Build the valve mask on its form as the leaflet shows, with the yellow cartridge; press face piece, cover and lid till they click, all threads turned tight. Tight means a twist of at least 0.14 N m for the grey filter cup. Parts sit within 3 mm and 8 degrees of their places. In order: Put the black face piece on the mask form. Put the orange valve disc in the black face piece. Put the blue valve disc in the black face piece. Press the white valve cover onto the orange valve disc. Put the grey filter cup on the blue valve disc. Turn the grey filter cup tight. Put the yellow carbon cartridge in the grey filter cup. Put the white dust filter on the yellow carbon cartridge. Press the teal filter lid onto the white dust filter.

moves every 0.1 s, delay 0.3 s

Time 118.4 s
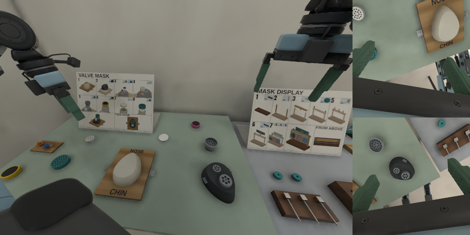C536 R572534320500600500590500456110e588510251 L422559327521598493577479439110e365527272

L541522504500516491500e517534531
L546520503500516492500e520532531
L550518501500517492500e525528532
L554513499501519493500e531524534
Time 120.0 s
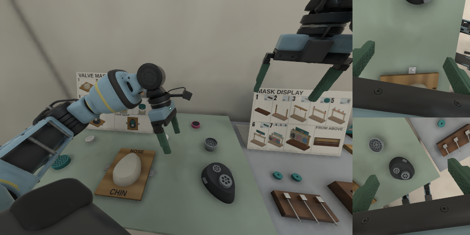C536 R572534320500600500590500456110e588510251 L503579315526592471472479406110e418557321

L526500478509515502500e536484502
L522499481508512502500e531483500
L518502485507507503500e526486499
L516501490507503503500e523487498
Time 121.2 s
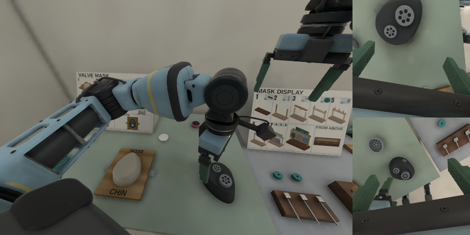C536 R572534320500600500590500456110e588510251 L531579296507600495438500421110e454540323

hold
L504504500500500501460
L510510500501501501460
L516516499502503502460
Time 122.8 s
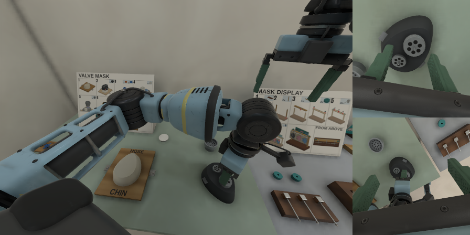C536 R572535320500600500590500456110e588510251 L543593295500600500432500427056e470546319

L500512499
L500508500
L500504500
hold
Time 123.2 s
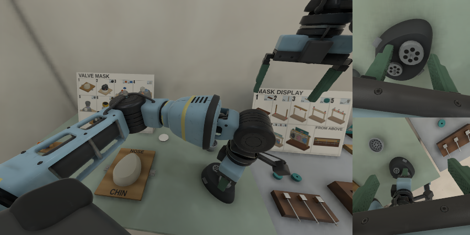C536 R572535320500600500590500456110e588510251 L543599293500600500432500427056e470549319

hold
L500500500500500500460
L500500500500500500460
L500500500501500500460
L500500500500500500461
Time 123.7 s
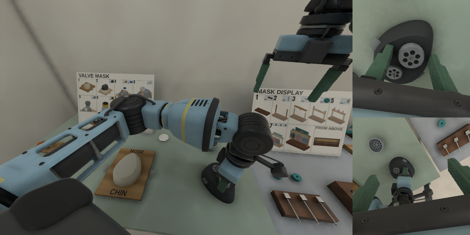C536 R572535320500600500590500456110e588510251 L543601293500600500432500427056e470550319

L500499500500500500500
L500493500e501492500
L498486500500498500500
L484483503500488500500
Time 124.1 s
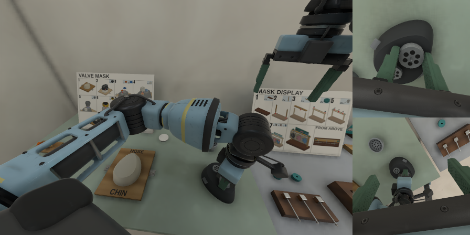C536 R572535320500600500590500456110e588510251 L543601293500600500432500427037e470550319

L468483508500476500500
L456483511500465500500
L450484512500457500500
L448486512500453500500e447490508
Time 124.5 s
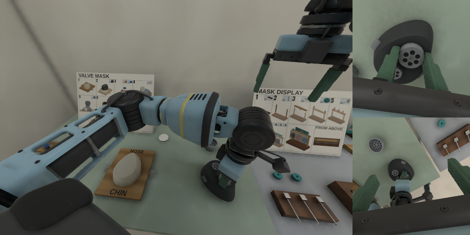C536 R572535320500600500590500456110e588510251 L540596294500600500438500422037e467547320

L449488512500452501500
L451490511500452501500
L453491511500452501500
L453493511500452500500
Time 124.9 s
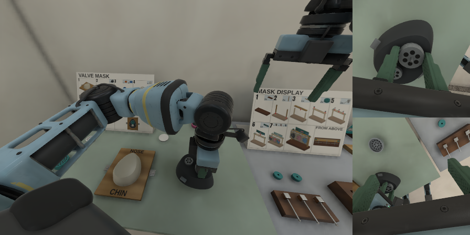C536 R572535320500600500590500456110e588510251 L520589299501600500492500400037e447544324

L453494511500452500500e449493490
L453495511500452500500
L452495511500452501500
L449498511500452501500
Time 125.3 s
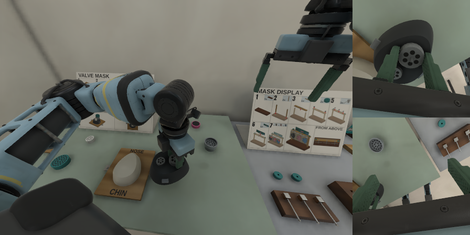C536 R572535320500600500590500456110e588510251 L500586304500600500560500420037e425542323

L448500512500453500500
L451503511500458500500
L457506510500466500500
L468507508500476500500
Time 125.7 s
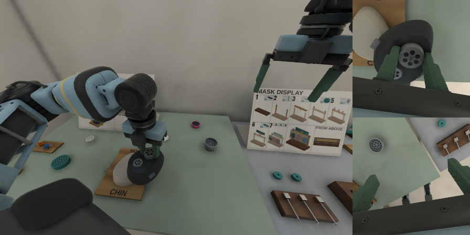C536 R572535320500600500590500456110e588510251 L479584308500600500598500479037e402541315

L479506505500484500500
L490503503500492501500
L497501501
hold
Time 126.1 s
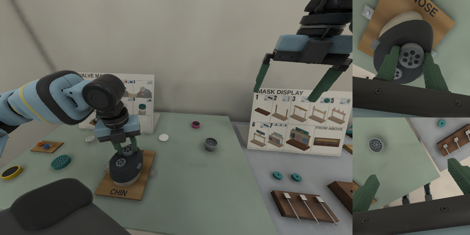C536 R572535320500600500590500456110e588510251 L461586313501600500595500530037e384543303

L500500500500500500500
L500501500
L501507500
L503513501500501500500
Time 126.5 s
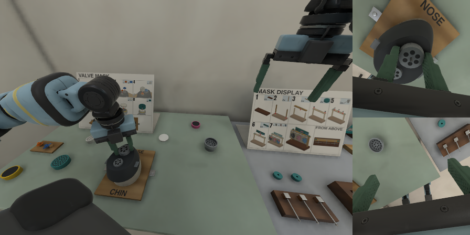C536 R572535320500600500590500456110e588510251 L458587313500600500593500537037e382544301

L502516501
L501516501
L500514500
L500511500
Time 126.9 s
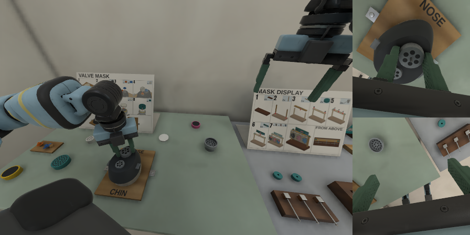C536 R572535320500600500590500456110e588510251 L458591314500600500593500536037e382545301

L500509500
L500507500
L500507500
L500508499
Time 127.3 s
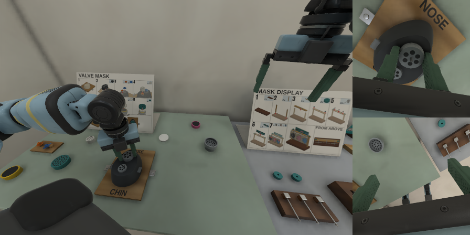C536 R572535320500600500590500456110e588510251 L459597314500600500593500536037e382547301

L500510499
L500512499499500500500
L501512499
hold
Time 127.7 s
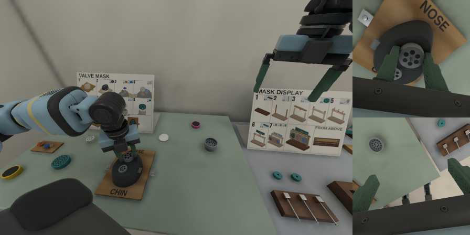C536 R572535320500600501590500456110e588511251 L458598314500600501593500536037e382547301

L501508499
L501503499e499498500
L501500499e499497500
L501498499e501496501
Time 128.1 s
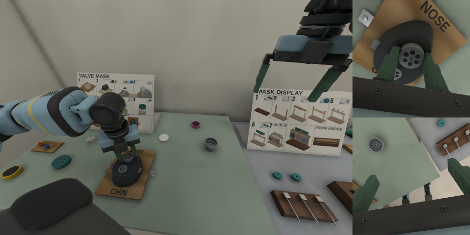C536 R572535320500600501590500456110e588511251 L458598314500600501593500537037e382547301

L501497499e502498501
hold
hold
hold
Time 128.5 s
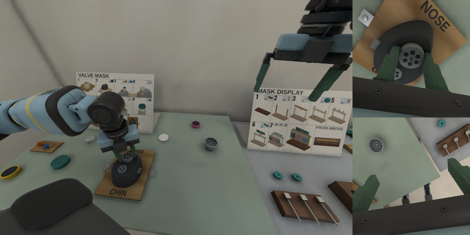C536 R572534320500600500590500456110e588510251 L458597314500600500593500537037e382546300

L500500500500500500500
hold
hold
hold
L500500500500500500515
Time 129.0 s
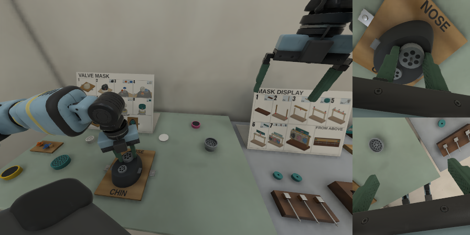C536 R572535320500600500590500456110e588510251 L458598314500600500593500537037e382546301

hold
hold
hold
L500499500
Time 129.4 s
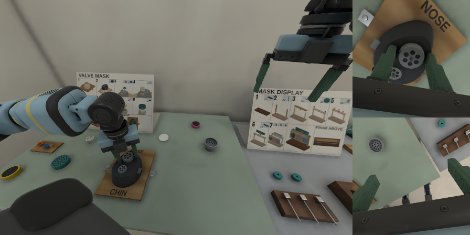C536 R572535320500600500590500456110e588510251 L458598314500600500593500537052e381546301

L501493499
L501486500
L497483506500501500500
L492483513
L488485518499500500500
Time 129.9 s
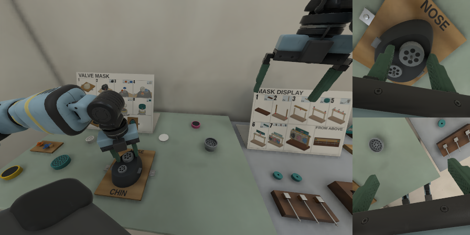C536 R572535320500600500590500456110e588510251 L458596314500600500593500537052e382546301

L487489520
L489493518
L492495514
L495497508
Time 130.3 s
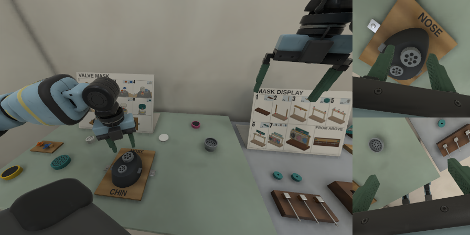C536 R572535320500600500590500456110e588510251 L455589320500600500593500536052e380544300

hold
hold
hold
B500501506
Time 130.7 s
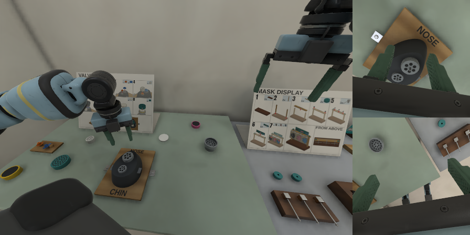C536 R572535320500600500590500456110e588510251 L451587325500600499593500536052e379544298

B501503517
B503505532
B504507545
B504509557
B504510565
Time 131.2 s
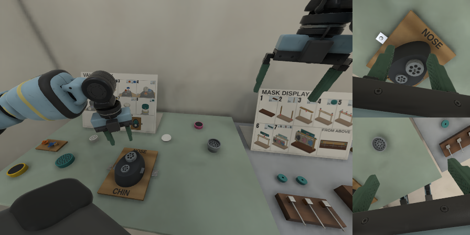C536 R572535320500600501590500456110e588510250 L451587325500600500593500536052e380544300

B505511571
B505512574
B505512574
B505511570
